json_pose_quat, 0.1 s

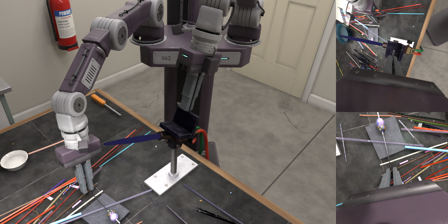R 611 -344 20, 22 7 -97, 68 -73 10, 10. L 548 -60 269, 22 -22 -95, -65 70 -31, 4. Camera 1161 -111 693, -81 0 -59, 0 100 1
{"right": {"position": [0.611, -0.344, 0.020], "rotation": [0.010, 0.923, 0.368, 0.115], "gripper": 0.010}, "left": {"position": [0.548, -0.060, 0.269], "rotation": [0.061, -0.361, 0.919, -0.144], "gripper": 0.004}}

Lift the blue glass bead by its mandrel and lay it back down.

{"left": {"gripper": 0.000}}
